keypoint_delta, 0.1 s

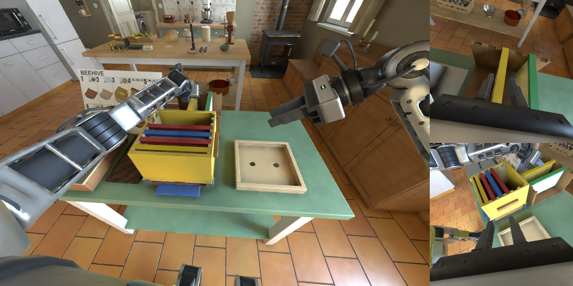R 150 213 296, -72 64 25, 32 0 95, 32. L -119 348 653, 5 67 74, 100 0 -6, 33. Base. Head 9 46. Camera 513, 0 72 69, 100 0 0

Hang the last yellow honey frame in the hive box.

L500503499500500501500500501 B500500500 E499500
